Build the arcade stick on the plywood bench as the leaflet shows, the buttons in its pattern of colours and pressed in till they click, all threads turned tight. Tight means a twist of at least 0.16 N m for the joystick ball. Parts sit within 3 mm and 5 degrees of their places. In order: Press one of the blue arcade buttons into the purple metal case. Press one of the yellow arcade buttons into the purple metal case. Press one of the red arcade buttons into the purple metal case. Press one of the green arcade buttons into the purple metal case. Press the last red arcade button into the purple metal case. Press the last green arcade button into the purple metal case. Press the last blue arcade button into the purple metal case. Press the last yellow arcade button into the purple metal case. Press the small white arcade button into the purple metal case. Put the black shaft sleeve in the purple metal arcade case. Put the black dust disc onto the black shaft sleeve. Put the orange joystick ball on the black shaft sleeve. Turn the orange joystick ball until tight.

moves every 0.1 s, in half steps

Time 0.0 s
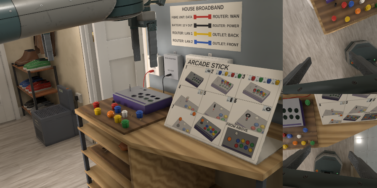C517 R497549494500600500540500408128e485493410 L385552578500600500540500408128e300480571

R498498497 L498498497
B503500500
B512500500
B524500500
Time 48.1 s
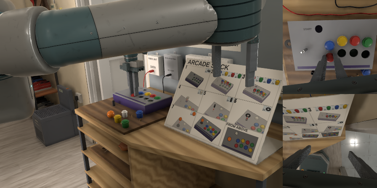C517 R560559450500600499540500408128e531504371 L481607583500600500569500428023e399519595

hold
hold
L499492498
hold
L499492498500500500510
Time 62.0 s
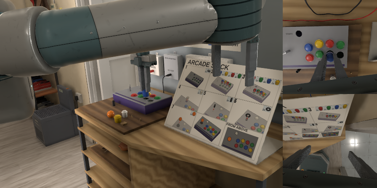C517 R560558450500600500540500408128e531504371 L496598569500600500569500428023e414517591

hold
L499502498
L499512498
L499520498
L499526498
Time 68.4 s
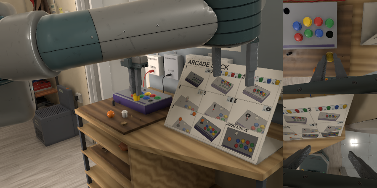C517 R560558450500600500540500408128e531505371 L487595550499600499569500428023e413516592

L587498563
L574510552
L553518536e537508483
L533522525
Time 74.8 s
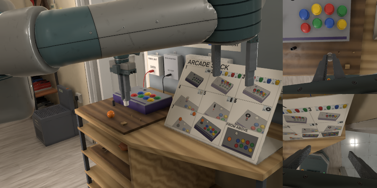C517 R560558450500600500540500408128e531504371 L473600554500600500569500428017e400518595

L550458614
L550472619
L551482621
L552490622
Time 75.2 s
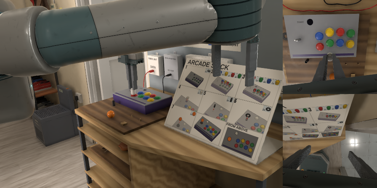C517 R560558450500600500540500408128e531504371 L482595574500600499569499428017e400515595

L552498622
L553504620
L547510609
L540514593
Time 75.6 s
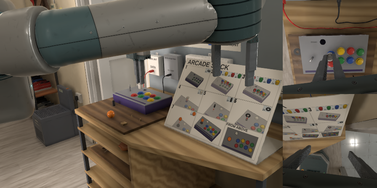C517 R560558450500600500540500408128e531504371 L491595594500600499569499428017e406516594

L528516569
L520514546
L510510525e526502492
hold
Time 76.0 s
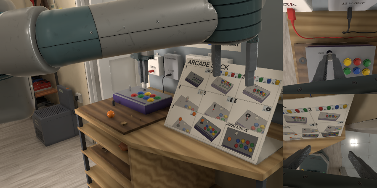C517 R560558450500600500540500408128e531504371 L495598604500600499569500428017e411517592

L501500502
hold
hold
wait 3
L500496496
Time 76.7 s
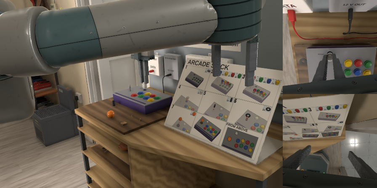C517 R560558450500600500540500408128e531504371 L495598604500600500569500428017e411517592

hold
hold
hold
L499508498
L499516498
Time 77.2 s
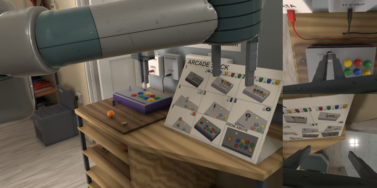C517 R560558450500600500540500408128e531504371 L495598604500600500569500428017e411517592

L497524499
L497528499
L497532499
L499536498
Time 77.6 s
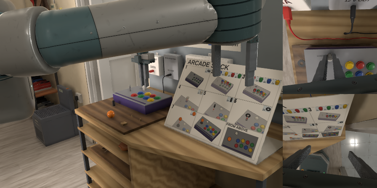C517 R560558450500600500540500408128e531504371 L495603604500600500569500428017e412519592

L501536497
L498534497
L498524497
L499522498
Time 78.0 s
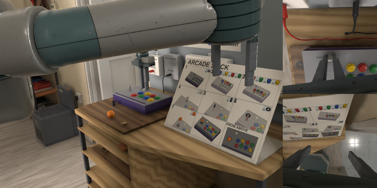C517 R560558450500600500540500408128e531504371 L495607604501600501569500428017e412521591

L499508498
L499494498
L499492498
hold
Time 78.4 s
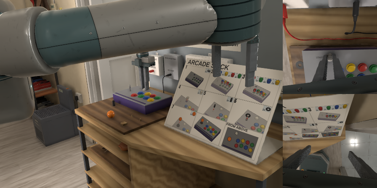C517 R560559450500600499540500408128e531504371 L495607604500600500569500428017e412521591

hold
hold
hold
hold
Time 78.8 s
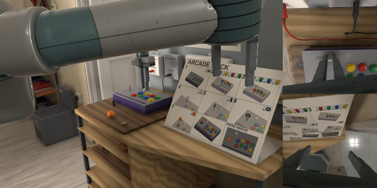C517 R560558450500600500540500408128e531504371 L495607604500600500569500428017e412521592

L499490498500500500510
L499490498500500500507
L498494497
hold
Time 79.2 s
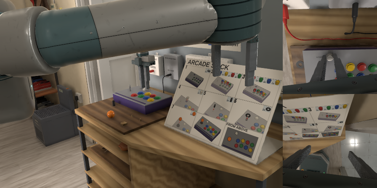C517 R560558450500600500540500408128e531504371 L495606604500600500569500428024e412521592

L498486497
L495460496
L474438487e475468510
L444428475500500500503
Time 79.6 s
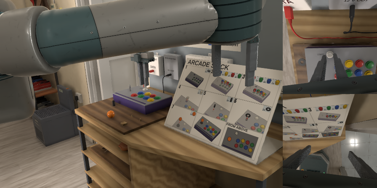C517 R560558450500600500540500408128e531504371 L493599604500600500569500428024e410519592

L412436463
L392452454
L380474449
L377494446
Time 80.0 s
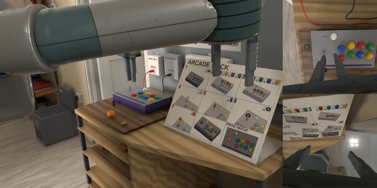C517 R560558450500600500540500408128e531503371 L476592596501600501569500428027e393514597

L379518447
L385538449e406510506
L401556456e425510502
L424570465
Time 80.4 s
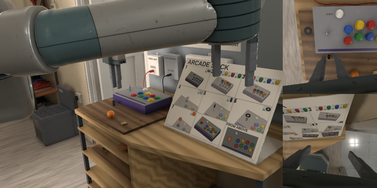C517 R560558450500600500540500408128e531504371 L458599589500600500569500428027e376515598

L451568475
L473558485
L488538491
L495518496
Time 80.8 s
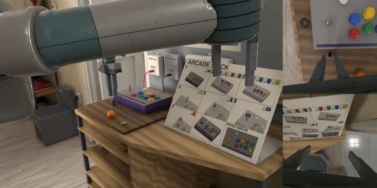C517 R560558450500600500540500408128e531504371 L454608587500600500569500428027e372518598

L498506497
hold
hold
L499514498
L499530498
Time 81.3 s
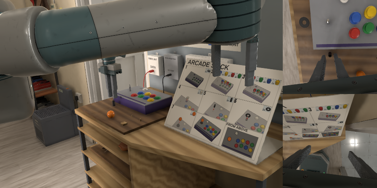C517 R560558450500600500540500408128e531504371 L454609587500600500569500428027e372518598

L499542498
L499542498
L501530497
hold
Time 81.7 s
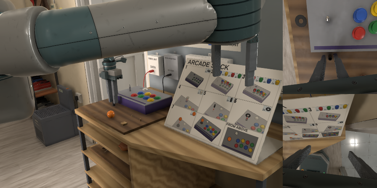C517 R560558450500600500540500408128e531504371 L454616587500600500569500428027e374521598

L498504497
hold
hold
L499498498502500499473
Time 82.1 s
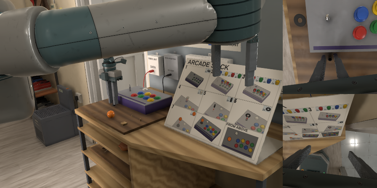C517 R560558450500600500540500408128e531504371 L453617587500600500569500428027e374521598

hold
hold
hold
L499492498
L499474498
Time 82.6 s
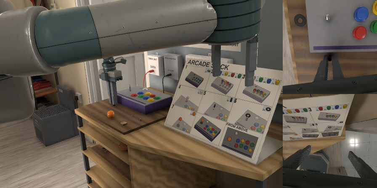C517 R560558450500600500540500408128e531504371 L453617587500600500569500428012e374521598

L501448497
L505420501
L514402508
L532400523e524470502
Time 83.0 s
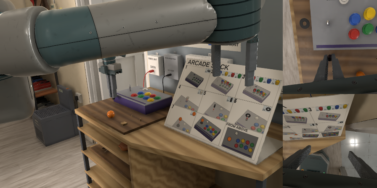C517 R560558450500600500540500408128e531504371 L455606587501600500569500428012e372518598

L550412538e545472502
L568428551e567476500
L578446559
L577466557
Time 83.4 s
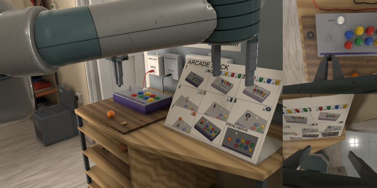C517 R560558450500600500540500408128e531504371 L465594595500600500569500428012e380514598

L568482551
L550496538
L533504525
L517504513
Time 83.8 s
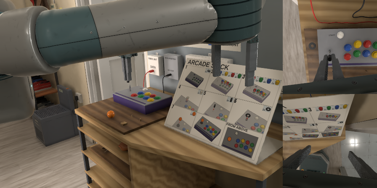C517 R560558450500600500540500408128e531504371 L474592603500600500569500428012e389514597

L507502505
hold
hold
hold
L500506496
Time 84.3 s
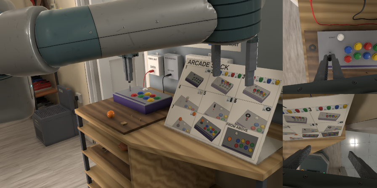C517 R560558450500600500540500408128e531504371 L475593604500600500569500428012e390514597

L500512496
L498520497
L498524497
L498526497
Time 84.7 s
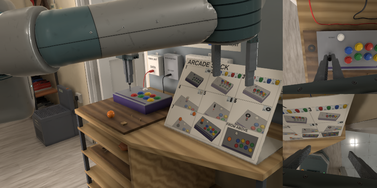C517 R560558450500600500540500408128e531504371 L475596603500600500569500428012e391516597

L499526498
L499528498
L499532498
L498532497
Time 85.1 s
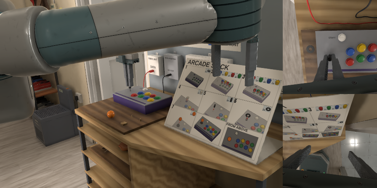C517 R560558450500600500540500408128e531504371 L475601603500600500569500428012e391518597

L499524498
L499514498
hold
hold
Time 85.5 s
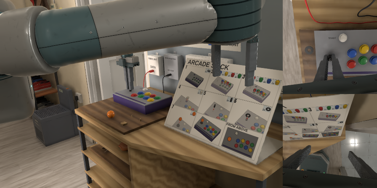C517 R560558450500600500540500408128e531504371 L475605604500600500569500428012e392519597

hold
L498498497500500500510
hold
hold
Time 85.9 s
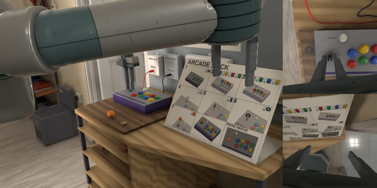C517 R560558450500600500540500408128e531504371 L475605603500600500569500428022e392519597

hold
L499490498e509490499
L499476498
L499460498500494500500
L497448499500480500500
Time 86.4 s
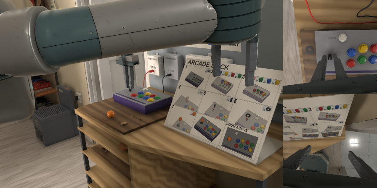C517 R560558450500600500540500408128e531504371 L475602604500600500570500428022e392517597

L492444509500466500525
L484450525500458500500
L476462539500456500500
L471478549500456500500
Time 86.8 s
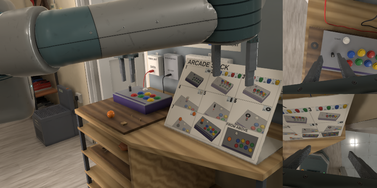C517 R560558450500600500540500408128e531504371 L473594607500600500583500445047e389515597

L468492553500454500500
L468504553500454500500
L471518547500456500500
L474532543500456500500
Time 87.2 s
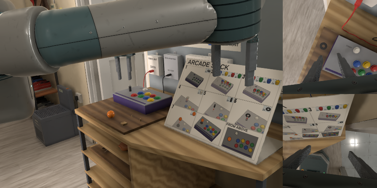C517 R560558450500600500540500408128e531504371 L468595616500600500595500468047e385515598

L477544536501456502500
L482550529503454501500
L486556520503456501500e508516498
L489558513502456499500e511516498
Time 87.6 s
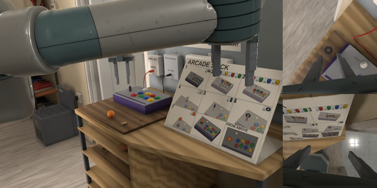C517 R560558450500600500540500408128e531504371 L465603622499600500600500494047e385518597

L493558508500464500500
L496552505500476500500
L497542502
L497530499
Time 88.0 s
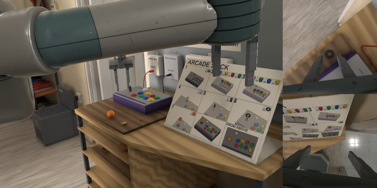C517 R560558450500600500540500408128e531504371 L464612623499600500599501511047e387521597

L498518497
hold
hold
hold
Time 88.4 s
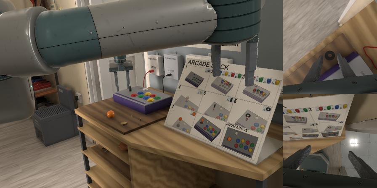C517 R560558450500600500540500408128e531504371 L464615623500600500599500511047e387522597

L499498498
hold
L499500498
L499514498
L499530498
L499532498
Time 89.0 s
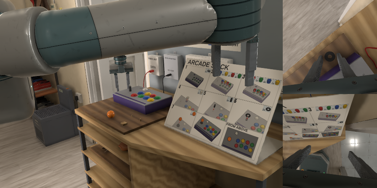C517 R560558450500600500540500408128e531504371 L464618623499600500599501511047e388523597

L499522498
hold
hold
hold
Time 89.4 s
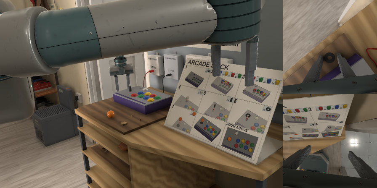C517 R560558450500600500540500408128e531504371 L465620624500600500599500511047e388524597

L498502497500500500460
L498502497500500500460
L496502498500500500466
hold
L496496498
L496474498
